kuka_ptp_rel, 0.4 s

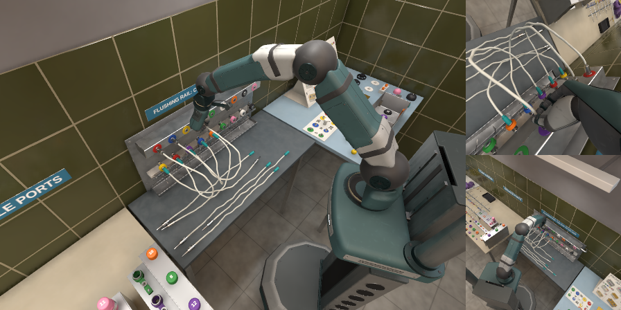R joints 15 41 82 38 -86, 656 -191 289, 5 -63 -77, 43 71 -56, 0, tips 20 39 124, 20 56 125, 6 45 62. Torso joints 790. Base. Camera 334 516 983, 18 -63 -75, -96 -28 1

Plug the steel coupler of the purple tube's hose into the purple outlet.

PTP_REL {A1 0.09, A2 0.13, A3 -0.19, A4 0.08, A5 -0.09}
GRIP(0.6)
SET_thumb({thumb_x -2.5, thumb_y -26.9, thumb_z 8.9})
SET_index({index_x -3.6, index_y 25.0, index_z 9.1})
SET_middle({middle_x 0.0, middle_y -1.1, middle_z 10.7})
SET_base({forward -0.4, left 0.0, turn_left 0.03})
